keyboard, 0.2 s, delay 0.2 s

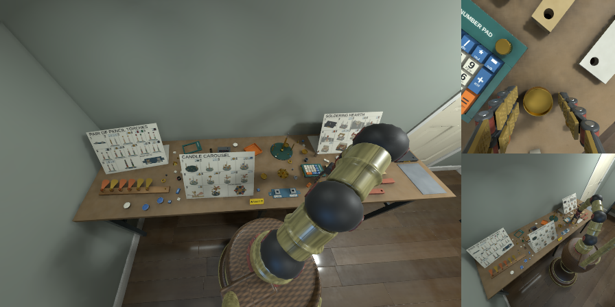R 596 910 456, 0 100 -1, 70 0 -72, 60. Base. Camera 938, 0 79 61, 100 0 0

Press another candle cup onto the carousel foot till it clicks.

> x42
